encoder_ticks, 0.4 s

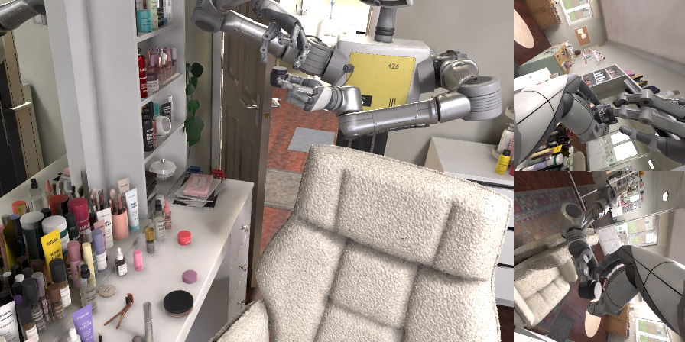R joints 91 97 -54 120 120 -60 -45, 537 -301 662, 58 -5 -81, 8 100 -1, 63, tips 12 11 134, 26 90 136, 7 91 136, -11 44 71. L joints 92 20 -91 97 -29 -57 -131, 562 -291 624, 10 -93 34, -100 -8 6, 23, tips 14 -25 133, 17 -79 135, 7 -49 68, -11 -47 60. Torso joints 826. Camera 1656 -189 921, -88 -12 -45, -16 98 6
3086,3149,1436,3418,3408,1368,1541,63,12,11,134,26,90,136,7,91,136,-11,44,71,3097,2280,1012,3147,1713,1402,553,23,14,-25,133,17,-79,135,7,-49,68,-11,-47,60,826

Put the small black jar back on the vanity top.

3050,3128,1419,3423,3373,1411,1529,63,12,11,134,26,90,136,7,91,135,-11,44,71,3098,2280,1012,3148,1714,1401,552,8,17,-65,117,23,-32,116,7,-48,68,-11,-47,60,826
